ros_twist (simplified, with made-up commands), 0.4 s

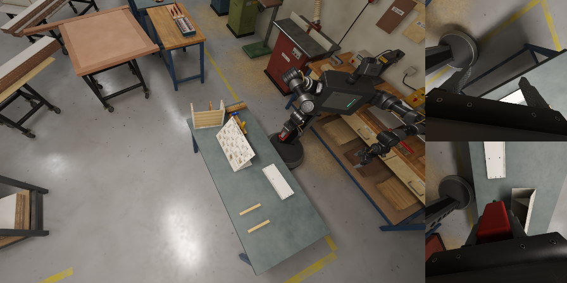R 505 -427 506, 0 0 -100, 72 -69 0, 42. L 549 146 386, -1 1 -100, 97 -23 -1, 99. Base. Camera 1241 -859 1575, -47 -5 -88, -18 98 4

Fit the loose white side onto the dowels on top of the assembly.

right_twist: {linear: {x: -0.001, y: 0.000, z: 0.000}, angular: {x: 0.00, y: 0.00, z: 0.00}}
right_gripper: {position: 0.032}
left_twist: {linear: {x: 0.000, y: 0.000, z: 0.000}, angular: {x: 0.00, y: 0.00, z: 0.00}}
left_gripper: {position: 0.099}
cmd_vel: {linear: {x: 0.156, y: -0.017}, angular: {z: -0.559}}
